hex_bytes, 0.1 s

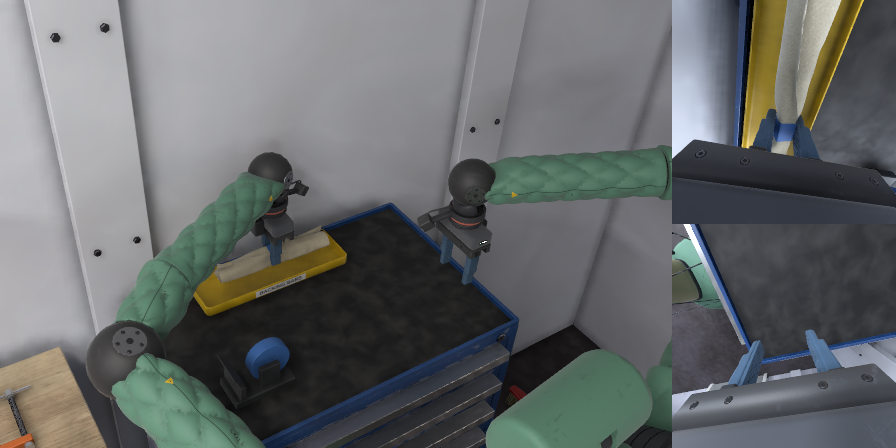R 285 1030 1163, 0 100 0, -52 0 85, 60. L -90 1092 1254, 1 100 0, 53 0 -85, 23. Base. Camera 1148, 3 62 78, 100 -4 0

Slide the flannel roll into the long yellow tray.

7FD7FB7FE80080080076B800800800800800800E14800800800
